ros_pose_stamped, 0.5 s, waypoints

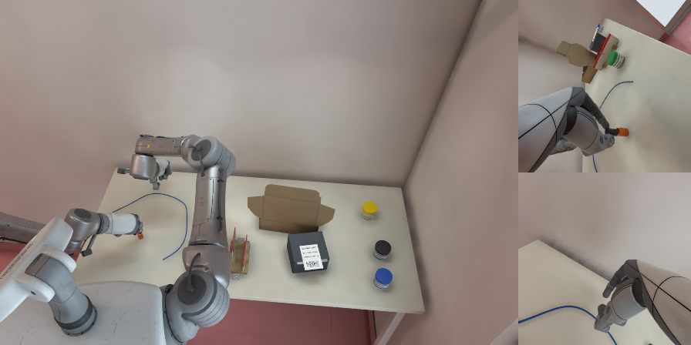R 758 -94 850, 1 -1 -100, 94 -35 2, 5, tips 17 35 122, 18 67 124, 7 47 80, -11 43 71. L 551 -5 851, 50 -6 -87, 3 100 -5, 4, tips 16 -35 134, 17 -64 136, 7 -47 74, -11 -45 66. Base. Camera -338 -274 2061, 67 -12 -74, -16 -99 2
right_pose: {position: {x: 0.7579, y: -0.0944, z: 0.8504}, orientation: {x: 0.822, y: 0.569, z: 0.004, w: 0.007}}
right_gripper: {position: 0.0053}
right_thumb: {thumb_x: 0.0171, thumb_y: 0.0352, thumb_z: 0.1222}
right_index: {index_x: 0.0183, index_y: 0.0668, index_z: 0.1240}
right_middle: {middle_x: 0.0070, middle_y: 0.0466, middle_z: 0.0798}
right_ring: {ring_x: -0.0108, ring_y: 0.0434, ring_z: 0.0713}
left_pose: {position: {x: 0.5512, y: -0.0052, z: 0.8508}, orientation: {x: 0.009, y: 0.966, z: -0.029, w: 0.257}}
left_gripper: {position: 0.0044}
left_thumb: {thumb_x: 0.0160, thumb_y: -0.0349, thumb_z: 0.1340}
left_index: {index_x: 0.0170, index_y: -0.0638, index_z: 0.1356}
left_middle: {middle_x: 0.0069, middle_y: -0.0472, middle_z: 0.0741}
left_ring: {ring_x: -0.0110, ring_y: -0.0446, ring_z: 0.0655}
base: {forward: 0.0000, left: 0.0000, turn_left: 0.000}

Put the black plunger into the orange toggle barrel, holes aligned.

right_pose: {position: {x: 0.7573, y: -0.0942, z: 0.8505}, orientation: {x: 0.822, y: 0.570, z: 0.006, w: 0.009}}
right_gripper: {position: 0.0044}
right_thumb: {thumb_x: 0.0171, thumb_y: 0.0362, thumb_z: 0.1222}
right_index: {index_x: 0.0187, index_y: 0.0666, index_z: 0.1240}
right_middle: {middle_x: 0.0069, middle_y: 0.0467, middle_z: 0.0793}
right_ring: {ring_x: -0.0108, ring_y: 0.0434, ring_z: 0.0714}
left_pose: {position: {x: 0.5530, y: -0.0079, z: 0.8440}, orientation: {x: 0.009, y: 0.966, z: -0.031, w: 0.257}}
left_gripper: {position: 0.0000}
left_thumb: {thumb_x: 0.0180, thumb_y: -0.0401, thumb_z: 0.1334}
left_index: {index_x: 0.0177, index_y: -0.0587, index_z: 0.1341}
left_middle: {middle_x: 0.0069, middle_y: -0.0471, middle_z: 0.0745}
left_ring: {ring_x: -0.0110, ring_y: -0.0446, ring_z: 0.0654}
base: {forward: 0.0000, left: 0.0001, turn_left: 0.000}
